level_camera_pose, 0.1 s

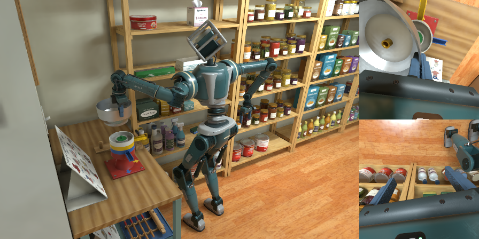R 541 995 1993, 0 100 -1, -72 0 -69, 110. L -306 616 1292, -4 100 8, 48 9 -87, 2. Base. Camera 1751, 0 45 89, 100 0 0
R635749748500600499428500431110 L423654573496600508548509413002 B500500500

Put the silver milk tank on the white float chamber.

L425655571495599509548510413000
